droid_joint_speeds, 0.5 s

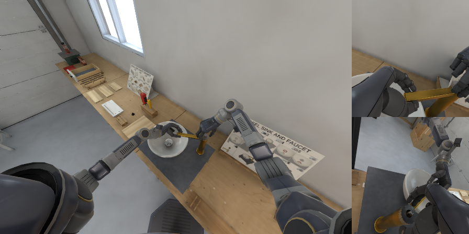R joints 25 49 -50 59 73 -97 -91, 500 -119 1069, 0 0 -100, -37 93 0, 50, tips 15 14 124, 24 79 125, 7 80 125, -10 40 66, -21 39 59. L joints 60 34 -93 79 86 -29 7, 512 39 1047, -6 -81 -58, -100 8 0, 17, tips 15 -31 125, 24 -63 125, 6 -63 125, -10 -43 56, -22 -42 50. Torso joints 822. Base. Camera 111 10 1680, 65 8 -76, 13 -99 0

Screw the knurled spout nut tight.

[0.01, -0.02, 0.01, 0.03, -0.01, 0.02, 0.05, 0.64, 0.000, 0.010, 0.000, 0.000, -0.014, 0.001, 0.000, -0.014, 0.000, 0.000, 0.000, 0.000, 0.000, 0.000, 0.000, 0.00, 0.00, 0.00, 0.00, 0.00, 0.00, 0.00, 0.97, 0.000, 0.000, 0.000, 0.000, 0.000, 0.000, 0.000, 0.000, 0.000, 0.000, 0.000, 0.000, 0.000, 0.000, 0.000, 0.000, 0.000, 0.000, 0.000]
